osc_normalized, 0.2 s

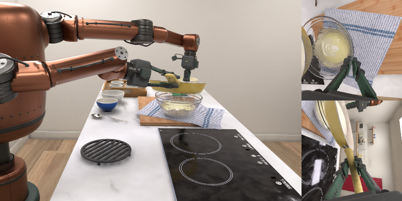R 504 486 241, 38 89 -23, -11 29 95, 22. L 325 849 112, 8 -23 -97, -32 92 -24, 8. Camera 1104 -350 450, -62 73 -27, 75 66 4

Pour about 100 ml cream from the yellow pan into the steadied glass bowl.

[0.002, -0.001, -0.003, 0.000, 0.000, 0.000, 1.00, 0.000, 0.000, 0.000, 0.000, 0.000, 0.000, 1.00]
